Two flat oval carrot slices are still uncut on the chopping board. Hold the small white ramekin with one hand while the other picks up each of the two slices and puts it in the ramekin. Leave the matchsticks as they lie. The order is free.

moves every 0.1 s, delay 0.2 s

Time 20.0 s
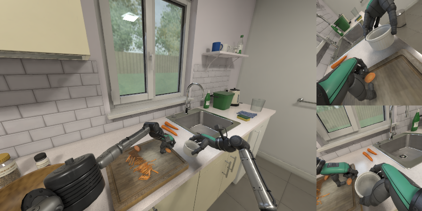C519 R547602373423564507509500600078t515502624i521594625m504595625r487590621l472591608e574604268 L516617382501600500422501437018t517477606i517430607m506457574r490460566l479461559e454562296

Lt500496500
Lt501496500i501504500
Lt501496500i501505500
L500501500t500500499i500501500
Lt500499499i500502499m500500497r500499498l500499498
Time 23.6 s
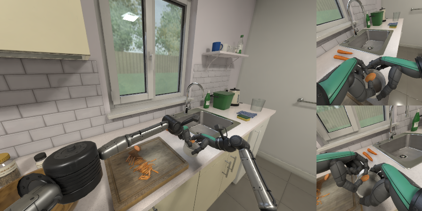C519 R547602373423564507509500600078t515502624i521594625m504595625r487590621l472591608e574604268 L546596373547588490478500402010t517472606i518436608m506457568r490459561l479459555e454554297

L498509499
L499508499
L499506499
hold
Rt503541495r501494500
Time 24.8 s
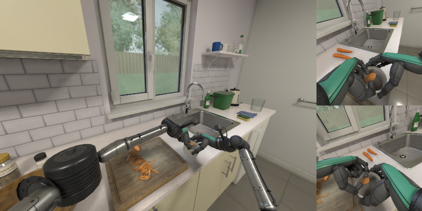C519 R547602373423564507509500600078t514502624i521594625m504595625r487590621l472591608e574604268 L545600373547588490478500402011t518472606i518436608m506457568r490459561l479459555e453556297

Lt500504501i500496500
L499497499t499509502i499491500m500500502r500500502l500500501
L497495500t497510500i498491500m500500504r500501503l500501503
L486489502t497509499i499494500m500500505l500502503
L473484504500501500500t499503499r499500502l500501503
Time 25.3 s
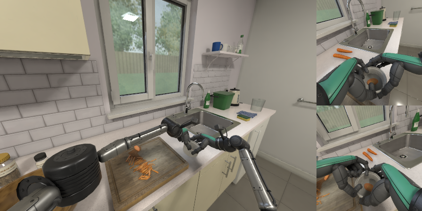C519 R547602373423564507509500600078t515502624i521594625m504594626r487590621l472591608e574604268 L545599373547588490478500402022t517480608i517428608m506457569r491459562l479459556e453556297

L458483506502505502500t500499500r500500502
L450488507503509505500t501497500m500500501r500500502e464494500
L446493508505513508500e466494498
L447496507506515510500
L450498507506516510500
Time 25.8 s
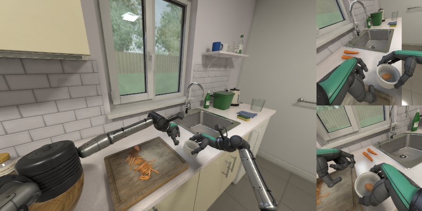C519 R547602373423564507509500600078t516501625i521594625m504594626r487589621l472591608e574604268 L528593376542590489471502404027t516482607i516425608m506457574r490460566l479461559e441554298

L452501506506516510500
L453503507506516510500
L454505506506516511500
Rt501541495m500488499 L455507506506517510500
L454509506507517510500
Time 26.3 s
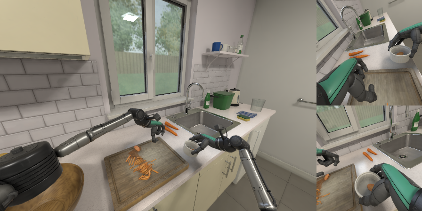C519 R547602373423564507509500600078t516501625i521594625m504594626r487589621l472591608e574604268 L502594380523597491445505416026t516482607i516425608m506457574r490460566l479461559e429554296

L452513506507516510500e487502496
L450517506506515510500e488501496
L453524506505512508500
L461529505503509506500
L475528503502505503500
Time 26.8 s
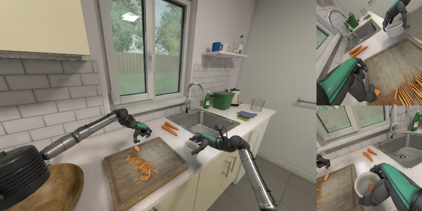C519 R547602373423564507509500600078t516501624i520594625m503594625r487589621l472591608e574604268 L477601384504600499424502435026t516482607i516425608m506457574r490460566l479461559e422555294

L488521501
L497511500
Rt500541494i500475499m501488499 L499503500500500501500
hold
hold
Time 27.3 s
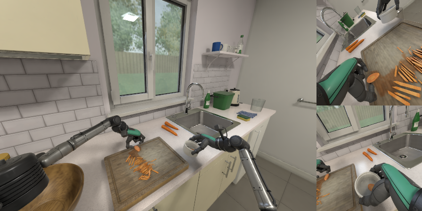C519 R547602373423564507509500600078t516501624i520594625m503594625r487589621l472591608e574604268 L468611385501600501420501440026t516482607i516425608m506457574r490460566l479461559e421559293

hold
L501500500
L501502500500501500500
L501504500500502500500
L501504500500502500500
L502504500500502500500
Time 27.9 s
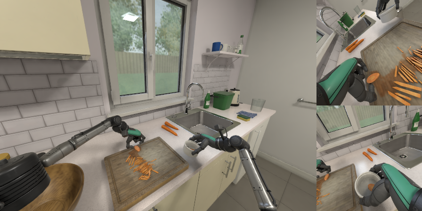C519 R547602373423564507509500600078t514501624i521594625m504594625r487589621l472591608e574604268 L468611385500600501420500440026t516482607i516425608m506457574r490460566l479461559e422559293

L502504500500503500500
L502505500
L501504501500502500500
L501504500
Rt503542495i499476500 L501504500
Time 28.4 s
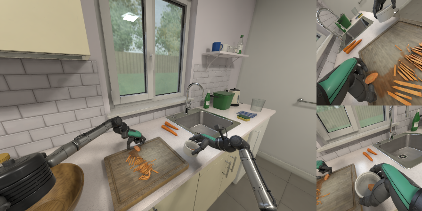C519 R547602373423564507509500600078t514501624i521594625m504594625r487589621l472591608e574604268 L469614385500600501418500443026t516482607i516425608m506457574r490460566l479461559e425560294

L500505500
L499504500
L499504500
L500503500
L501504499
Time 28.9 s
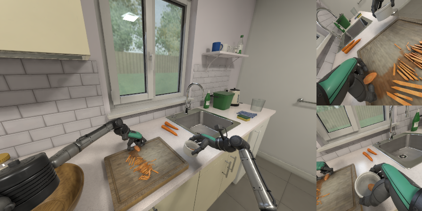C519 R547602373423564507509500600078t515501624i521594625m504594625r487589621l472591608e574604268 L469616386500600501417500444026t516482607i516425608m506457574r490460566l479461559e426561294

L500500500
L500499499t500500499
hold
hold
hold
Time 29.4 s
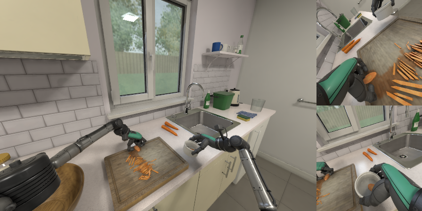C519 R547602373423564507509500600078t515501624i521594625m504594625r487589621l472591608e574604268 L469617386500600501417500444026t516482607i516425608m506457574r490460566l479461559e427561294

hold
L500500500
Lt500496500i500505500
hold
L500501499i501505500
Lt501498500i501505500
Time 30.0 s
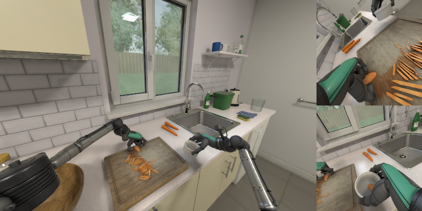C519 R547602373423564507509500600078t515501624i521594625m504594625r487589621l472591608e574604268 L469617386500600501417500444025t516481606i516426608m506457574r490460566l479461559e426561294

Li501505500
Lt500497500i500505500
Lt500496500i500505500
Lt500496500i500505500
Lt501496500i501504500
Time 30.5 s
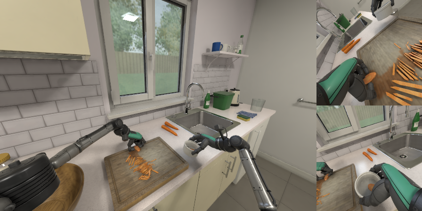C519 R547602373423564507509500600078t515501624i521594625m504594625r487589621l472591608e574604268 L469617386500600501417500444016t517476606i518434607m506457574r490460566l479461559e426562294

Lt500501500i500500501
Lt500499499i500502499m500500499r500500499l500500499
Lm500500497r500500497l500500498
Lt500498499i500503499l501500497
Lm500500497r500500497
Lm500500497l500499498
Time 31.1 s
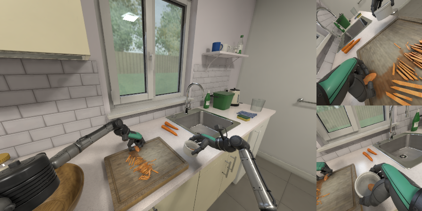C519 R547602373423564507509500600078t515501624i521594625m504594625r487589621l472591608e574604268 L469617386500600501417500444011t517473606i518437607m506457572r490460564l478461558e426562294

Lr500499498
hold
hold
L500499500
L500497500
Rt504541495i499475500 L501491500
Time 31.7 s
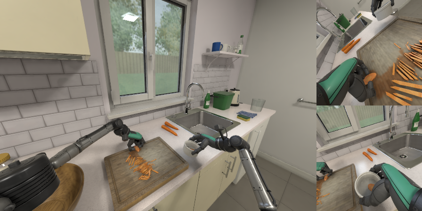C519 R547602373423564507509500600078t515501624i521594625m504594625r487589621l472591608e574604268 L469617386500600501417500444011t517473606i518437608m506457569r490459561l478460555e426562294

L504482499
L515472498499497498500
L527465496497492495500
L539466494495488493500
L544470493494486492500
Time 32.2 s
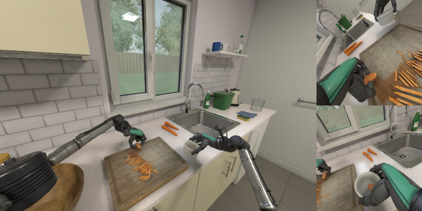C519 R547602373423564507509500600078t516501624i521594626m504594625r487589621l472591608e574604268 L473609385502600500419501442011t517473606i518437608m506457569r490459561l478460555e425559294

Rt501541495r501496501 L548478492494486491500e506492502
L547482492494485491500
L546486492494484490500
L545489492494484490500
L545492493494484490500
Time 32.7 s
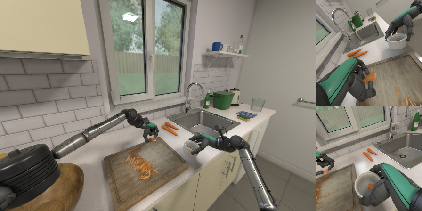C519 R547602373423564507509500600078t516501624i521594626m504594625r488589622l472591608e574604268 L496597381517598491435505424011t517473606i518437608m506457569r490459561l478460555e428555295

L547493492494484491500
L548495492493484491500
L551497491494484491500e523496503
L552501491494485491500e527497503
L552503490495487492500
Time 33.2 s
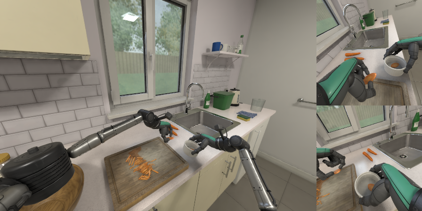C519 R547602373423564507509500600078t516501624i521594626m504594625r488589622l472591608e574604268 L520593377536593488459503409011t517473606i518437608m506457569r490459561l478460555e435555297

L547510491496490494500
L540514493498493496500
L526514495
L512511497
hold
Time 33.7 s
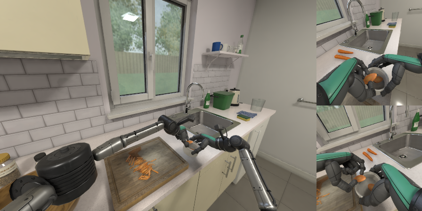C519 R547602373423564507509500600078t516501624i521594626m504594625r488589622l472591608e574604268 L544597373547587489477500403011t517473606i518437608m506457569r490459561l478460555e450555297

L499502500
Rt500541494 L499500500
hold
hold
hold
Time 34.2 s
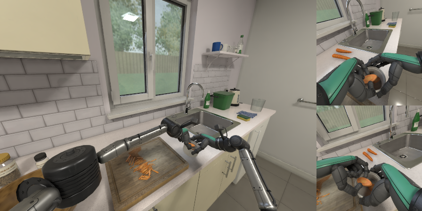C519 R547602373423564507509500600078t515501624i521594626m504594625r488590622l472591608e574604268 L546599373547587489477500403011t517473606i518437608m506457569r490459561l478460555e453557297

L500499500t500499500
L500498500i500501500
Lt500501500i500499500
hold
Rt503541495r501496500 Lt500503500i500498500
Lt499507501i499491500m500500502r500500502l500500502
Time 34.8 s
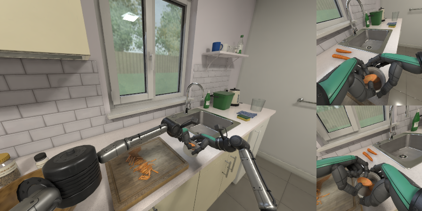C519 R547602373423564507509500600078t514502624i521594626m504594625r488590622l472591608e574604268 L546599373547587489477500403011t517473606i518437608m506457569r490459561l478460555e453557297

L499498499t499508501i499489500m500500504r500501503l500501503
R500499500 L499495499t499504500m500500504
R502499503500501500500 L498486499m500500503r500500502l501501502
R505499508500502500500 L495477497r500500502
R509499517500505500500 L486468492e477484503
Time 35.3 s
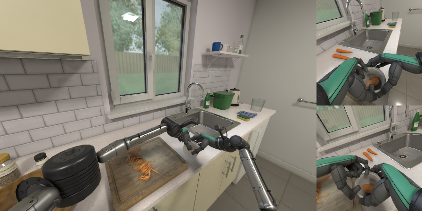C519 R547602373423564507509500600078t515501624i521594626m504594625r488590622l472591608e574604268 L546598373547587489477500403025t516481607i517426608m506457572r491460564l478461558e453556297

R513500524500507500500 L475465487m500500501
R515500528500510500500 L465468483
R516501529500511500500 L459476480
R516501530500512500500 L458484479499500500500
R516502531500513499500 L462490480e457496491
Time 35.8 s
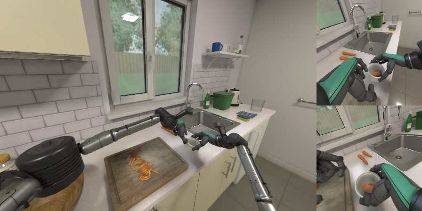C519 R552603383424564513518500598078t515501624i521594626m504594625r488590622l472591608e574601273 L537585368547587490477501403025t516481607i517425608m506457574r491460565l479461559e440551298

R516504530500513499500 L472495485
R516506530500512500500 L481497490
R516509530501511500500 L491499495
R515512528501510500500 L497500498
R511515522500507499500
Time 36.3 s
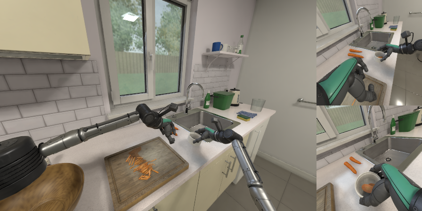C519 R560604397428564527535501594078t515501624i521594626m504594625r488590622l472591608e573594281 L521580360548587489478500403025t516481607i517425608m506457574r491460565l479461559e421549294

R508516516
R504513508 L500499499
R502507503
R501502500
hold
